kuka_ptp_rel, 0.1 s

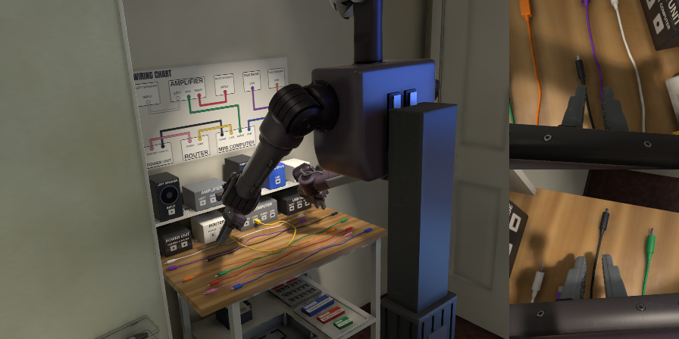R joints 26 13 -47 64 62 -85 51, 547 -266 916, 16 -54 -83, -96 -29 0, 19. L joints 34 14 -46 62 -39 -90 145, 559 204 910, 16 54 -83, 96 -29 0, 19. Torso joints 917. Base. Camera -696 850 1565, 81 -52 -27, -56 -83 -7

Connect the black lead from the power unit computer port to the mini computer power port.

R: PTP_REL {A1 0.72, A2 -0.85, A3 2.41, A4 -3.13, A5 -0.43, A6 0.50, A7 1.55}
L: PTP_REL {A1 0.34, A2 -0.97, A3 1.25, A4 -2.52, A5 1.61, A6 -0.75, A7 0.54}
